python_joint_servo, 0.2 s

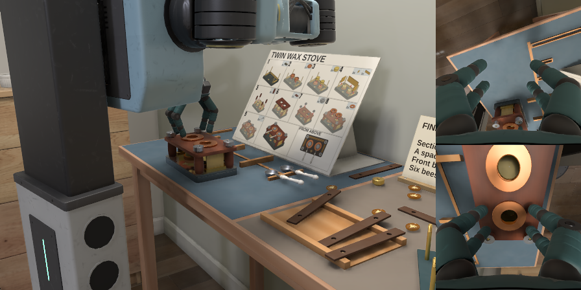R joints 86 0 -96 108 -96 85 125, 273 91 915, 0 0 -100, -96 27 0, 55, tips 18 -36 130, 19 35 131, -19 36 131, -19 -36 131. L joints 88 78 -90 120 -92 89 9, 404 317 951, 0 0 -100, 84 -54 0, 59, tips 18 38 131, 19 -38 131, -19 -38 131, -19 38 131. Torso joints 696. Base. Camera -441 -746 1179, 66 70 -27, 72 -70 -3
right.servo_j([1.508, -0.006, -1.680, 1.890, -1.668, 1.486, 2.175])
right.gripper.move(0.055)
right.move_thumb(0.018, -0.036, 0.130)
right.move_index(0.019, 0.035, 0.131)
right.move_middle(-0.019, 0.036, 0.131)
right.move_ring(-0.019, -0.036, 0.131)
left.servo_j([1.535, 1.354, -1.570, 2.088, -1.597, 1.546, 0.162])
left.gripper.move(0.059)
left.move_thumb(0.018, 0.038, 0.131)
left.move_index(0.019, -0.038, 0.131)
left.move_middle(-0.019, -0.038, 0.131)
left.move_ring(-0.019, 0.038, 0.131)
torso.move(0.696)
base.move(0.000, 0.000, 0.000)

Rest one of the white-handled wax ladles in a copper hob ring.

right.servo_j([1.546, 0.126, -1.662, 1.972, -1.593, 1.558, 2.118])
right.gripper.move(0.043)
right.move_thumb(0.018, -0.027, 0.130)
right.move_index(0.019, 0.026, 0.131)
right.move_middle(-0.019, 0.027, 0.131)
right.move_ring(-0.019, -0.027, 0.131)
left.servo_j([1.536, 1.352, -1.570, 2.088, -1.597, 1.547, 0.164])
left.move_thumb(0.019, 0.038, 0.131)
